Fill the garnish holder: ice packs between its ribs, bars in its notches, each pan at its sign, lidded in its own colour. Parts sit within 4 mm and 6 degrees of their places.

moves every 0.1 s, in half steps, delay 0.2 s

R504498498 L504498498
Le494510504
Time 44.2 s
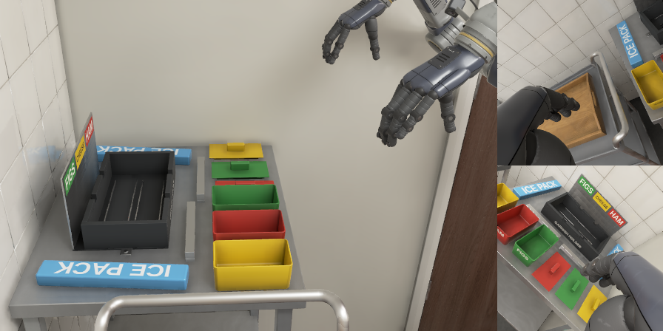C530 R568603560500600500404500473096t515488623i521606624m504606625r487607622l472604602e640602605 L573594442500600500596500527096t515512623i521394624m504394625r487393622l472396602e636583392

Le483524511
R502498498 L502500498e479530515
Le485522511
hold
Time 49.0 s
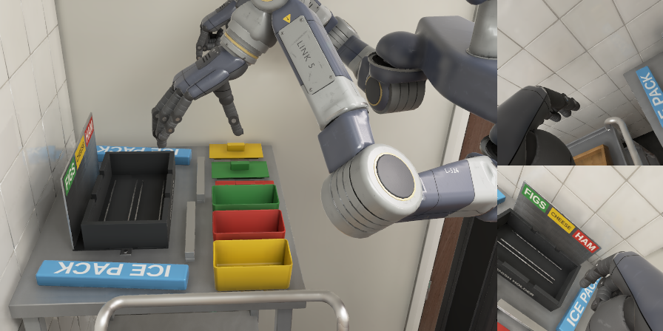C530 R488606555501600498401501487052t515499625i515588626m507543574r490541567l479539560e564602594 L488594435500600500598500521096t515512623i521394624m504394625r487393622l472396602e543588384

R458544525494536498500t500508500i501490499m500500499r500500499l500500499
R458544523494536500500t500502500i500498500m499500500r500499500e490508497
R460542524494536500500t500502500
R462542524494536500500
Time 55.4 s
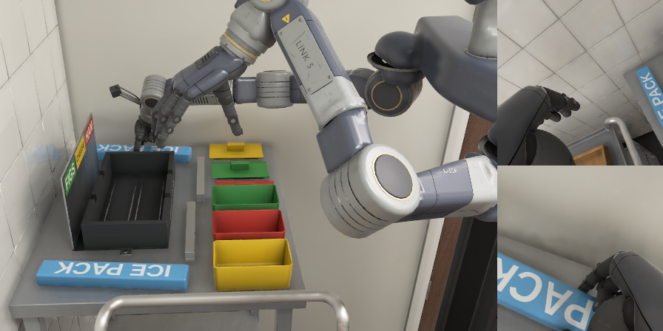C530 R430682588470595487503514599027t515518624i515577625m507543569r490540561l479539555e524625562 L487594436500600500598500521096t515512623i521394624m504394625r487393622l472396602e543588384

R550426507498476500500m500500497r500501497l500501498
R550424505498466500500
R550424501498464500500
R547426493496464500500i506466490m500501498r499501499l500501499
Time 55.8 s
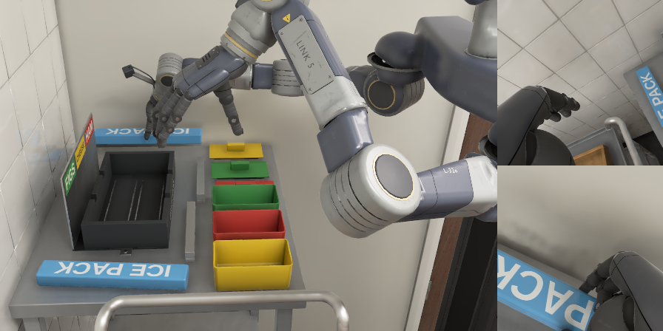C530 R439668590472595483491515598027t515519624i513577625m507543565r491541558l479540552e534622575 L488594436500600500598500520096t515512623i521394624m504394625r487393622l472396602e543588384

R547428487496464500500e546480535 L502500496
R545428481498464500500e544476531
R544428475498464500500t502532490m500501500r500502499l500501500
R538432464498464500500
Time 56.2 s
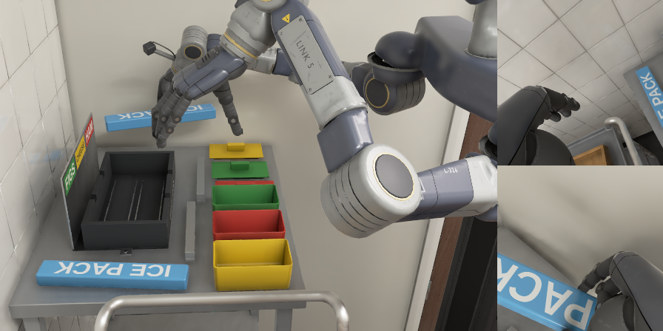C530 R449652588478594474464517592027t515519624i516578625m507544563r490542556l478541551e546619585 L487594435500600500598500521096t515512623i521394624m504394625r487393622l472396602e543588384

R533436454498464498500
R524448439498464498500
R515460429498464498500e494488498
R507474422496464498500e484490493
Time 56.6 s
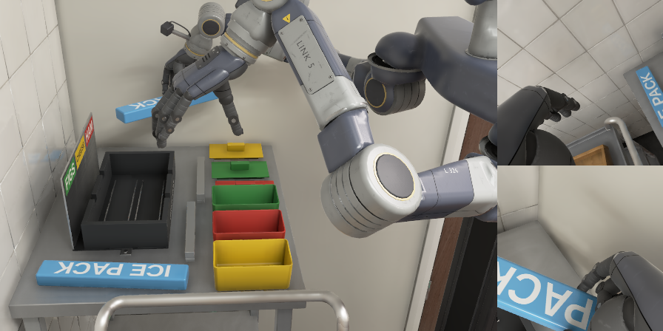C530 R457639579487594468440518578028t514519624i516578625m507545563r490543556l478542551e553615589 L487594435500600500598500521096t515512623i521394624m504394625r487393622l472396602e543588384

R497486418496464500500e477498488
R489500417498464500500t505532491e471504484
R485510421500464498500e463510478
R481520423500466498500e463514476
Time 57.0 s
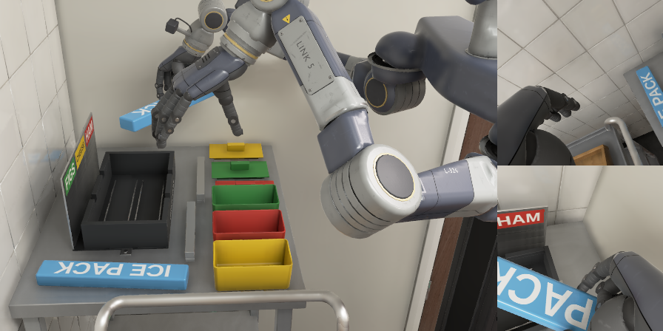C530 R458635562497593464421520558028t514519624i516578625m507545563r490543556l478542551e550614588 L487594435500600500598500521096t515512623i521394624m504394625r487393622l472396602e543588384

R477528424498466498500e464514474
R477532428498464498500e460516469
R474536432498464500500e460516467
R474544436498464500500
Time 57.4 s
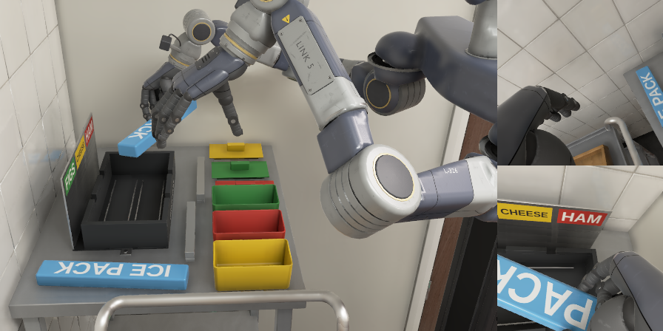C530 R453641545509593465409522534028t515519624i516578625m507545563r490543556l478542551e542616583 L487594435500600500598500521096t515512623i521394624m504394625r487393622l472396602e543588384

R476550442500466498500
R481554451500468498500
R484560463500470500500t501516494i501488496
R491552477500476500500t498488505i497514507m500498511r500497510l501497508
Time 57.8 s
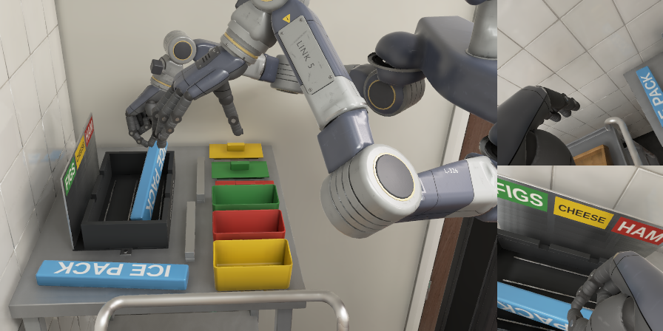C530 R448652531520593468403524508000t517541619i518551619m507545563r490543556l478542551e534620575 L488594435500600500598500521096t515512623i521394624m504394625r487393622l472396602e543588384

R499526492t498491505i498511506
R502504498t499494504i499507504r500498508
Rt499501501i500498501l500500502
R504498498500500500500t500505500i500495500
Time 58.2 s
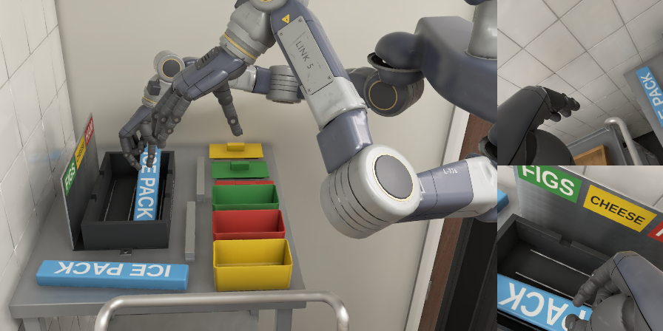C530 R446661528525593471403524494004t515534624i516562625m507543573r490540565l479539558e531625570 L487594435500600500598500521096t515512623i521394624m504394625r487393622l472396602e543588384

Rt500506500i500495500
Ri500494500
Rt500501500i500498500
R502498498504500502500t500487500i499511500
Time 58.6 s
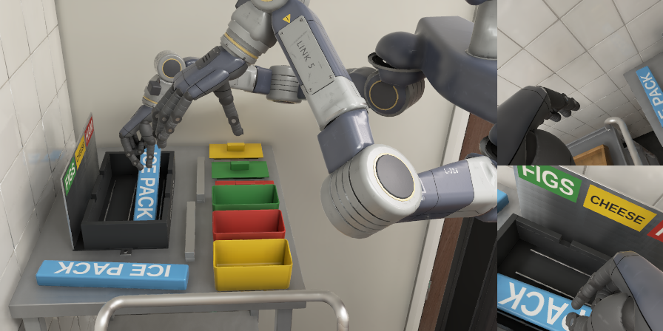C530 R446661527525592471403524494000t515539624i516557626m507543574r490540566l478539559e531625570 L487594435500600500598500521096t515512623i521394624m504394625r487393622l472396602e543588384

R504500498508498503500t500479500i499521500
R504502498516498503500t500475500i499521500
R504506496524496506500i500517500
R504508494528494508500
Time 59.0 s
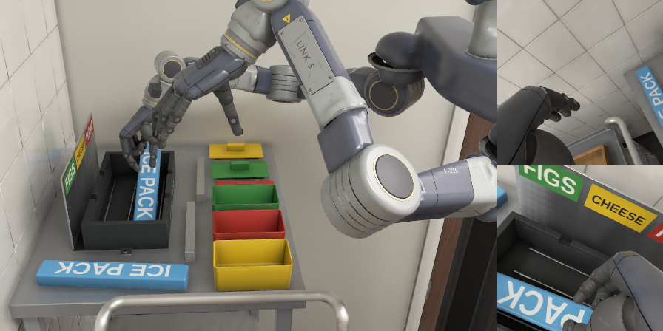C530 R446661528524594475403523494017t515525625i515570626m507543574r490540566l478539559e531625571 L487594435500600500598500521096t515512623i521394624m504394625r487393622l472396602e543588384

R506508496530494508500
R506508496532494508500
R506510496532494508500
R504510496530496508500e490482493
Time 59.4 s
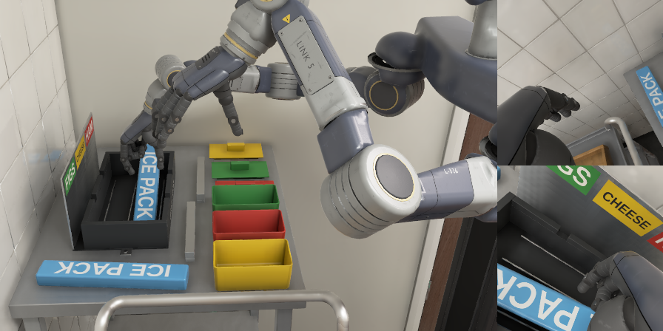C530 R446663528519598497402519495036t515512625i515582626m507543574r490540566l478539559e530623570 L487594435500600500598500521096t515512623i521394624m504394625r487393622l472396602e543588384

R504508496526496508500
R504506496520496505500
R504504498514498503500
R504500498
